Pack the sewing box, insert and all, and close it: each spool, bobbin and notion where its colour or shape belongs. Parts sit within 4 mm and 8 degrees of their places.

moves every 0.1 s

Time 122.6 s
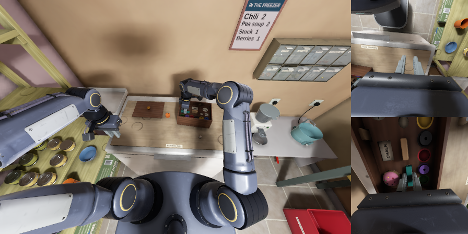C553 R513667383503600500484500401014e544572321 L425624312500600500400500505020e415538240 E502553

R501499499
R501498499
R500498499
R499498499
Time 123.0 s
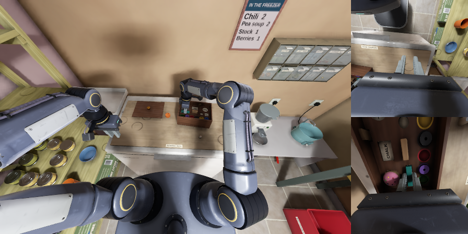C553 R513666383502600500484500401014e545572321 L425624312500600500400500505020e415538239 E502553

R499499499
R500501499
R500502499
hold
hold
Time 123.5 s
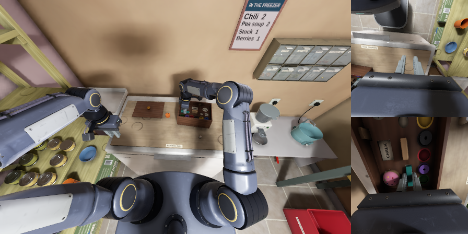C553 R512667383503600500484500401014e544572321 L425624312500600500400500505020e415538239 E502553

R501502499500500500510
R501502499500500500508
hold
hold
hold
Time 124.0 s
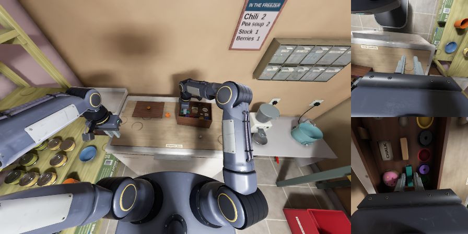C553 R512667383503600500484500401022e544573322 L425624312500600500400500505020e415538240 E502553

hold
R500495498
R500487498
R506477496
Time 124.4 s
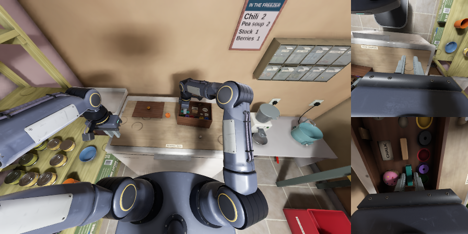C553 R512665382503600500484500401022e544571321 L425624312500600500400500505020e415538239 E502553

R516472491500502500500
R529474483500504500517
R540484475500505501500
R549493470500506501500
